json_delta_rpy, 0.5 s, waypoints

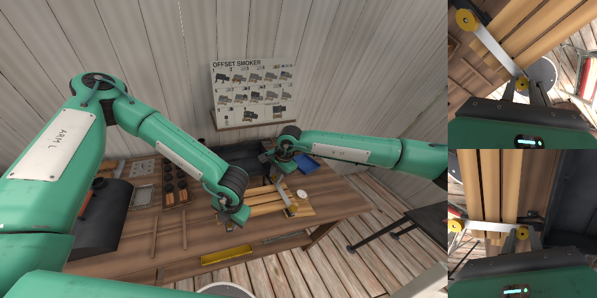R 562 -169 165, 0 1 -100, 81 58 0, 26. L 354 12 165, 0 0 -100, -49 -87 0, 28. Base. Head 6 41. Camera 138 8 678, 75 8 -66, 10 -99 0

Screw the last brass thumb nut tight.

{"right": {"position": {"x": 2.8, "y": -1.4, "z": 0.0}, "rotation": {"roll": 0.3, "pitch": -0.3, "yaw": -46.6}, "grip": 0.00}, "left": {"position": {"x": -1.4, "y": -0.1, "z": -0.3}, "rotation": {"roll": -0.1, "pitch": -0.1, "yaw": -60.7}, "grip": 0.00}, "base": {"forward": 0.1, "left": -0.1, "turn_left": 0.0}, "head": {"pan": -0.1, "tilt": 0.0}}
